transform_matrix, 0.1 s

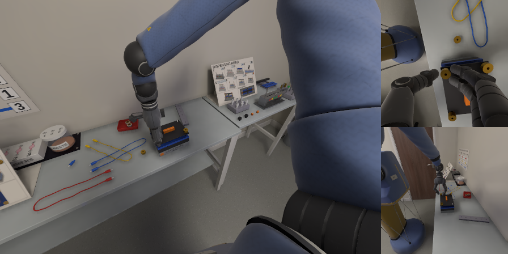R 604 -72 123, 0 0 -100, 100 -10 0, 24, tips 0 -24 176, 15 23 178, -15 22 178. Base. Camera 133 -37 592, 69 -29 -66, -39 -92 0
matrix: 0.096 0.995 -0.001 0.604 0.995 -0.096 -0.003 -0.072 -0.003 -0.001 -1.000 0.123; gripper: 0.024; thumb: 0.000 -0.024 0.176; index: 0.015 0.023 0.178; middle: -0.015 0.022 0.178
base: 0.000 0.000 0.000

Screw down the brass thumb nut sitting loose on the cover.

matrix: 0.113 0.994 -0.002 0.604 0.994 -0.113 -0.002 -0.072 -0.002 -0.002 -1.000 0.121; gripper: 0.016; thumb: 0.000 -0.020 0.176; index: 0.015 0.019 0.178; middle: -0.015 0.016 0.177
